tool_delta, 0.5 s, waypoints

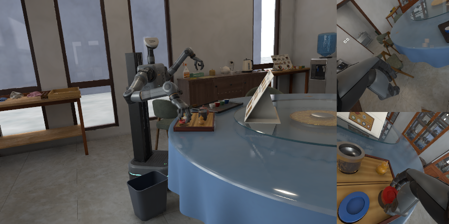R 70 393 1440, -1 100 0, 61 1 -79, 49, tips 16 12 123, 26 77 124, 6 79 125, -14 43 56. L 316 166 2614, -1 100 0, -98 -1 18, 22, tips 17 -28 123, 25 -66 125, 6 -66 124, -13 -40 67. Base. Camera 1212, -2 23 97, 100 7 0

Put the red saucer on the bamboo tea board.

R500500518499500498486t500503500i500499500m500498500r500500500 L500500500500500500501t500499500i500500500m500500500r500500500 B500500500
